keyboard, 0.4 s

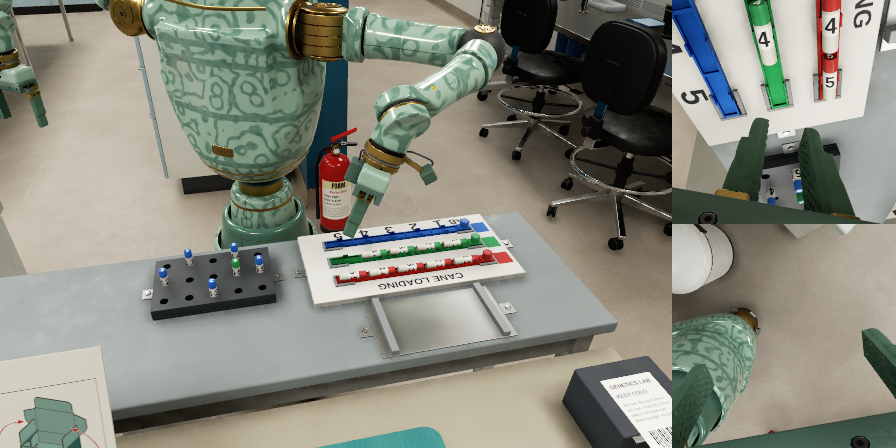R -734 491 1138, 0 100 0, -92 0 40, 110. L 27 517 731, -37 92 -14, -15 -21 -97, 24. Base. Camera 1457, 0 57 82, 100 0 0

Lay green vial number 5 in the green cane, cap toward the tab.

L> a50 r1 s9 k7 e10 l12
